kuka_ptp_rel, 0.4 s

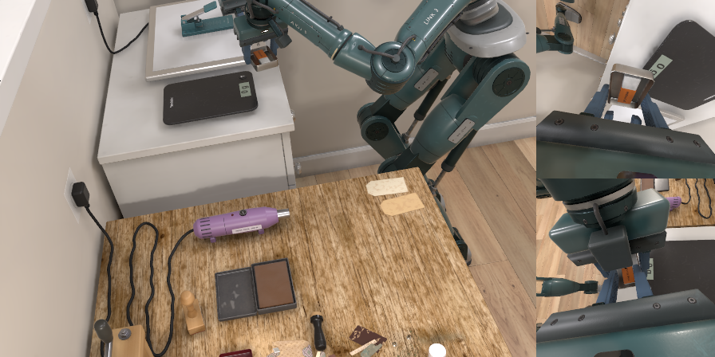R joints 84 -2 -72 55 -75 73 -50, 517 163 986, -14 64 -75, 98 22 1, 27. L joints 59 37 -40 94 78 -100 -33, 515 172 947, 9 -38 -92, 97 22 1, 54. Torso joints 342. Camera 558 1373 1628, -1 -75 -66, -98 12 -12

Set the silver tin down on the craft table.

R: PTP_REL {A1 1.40, A2 8.41, A3 2.42, A4 4.48, A5 2.48, A6 4.98, A7 -1.70}
L: PTP_REL {A1 -3.67, A2 9.00, A3 4.62, A4 1.43, A5 4.45, A6 -0.69, A7 -6.53}
L: GRIP(44.1)
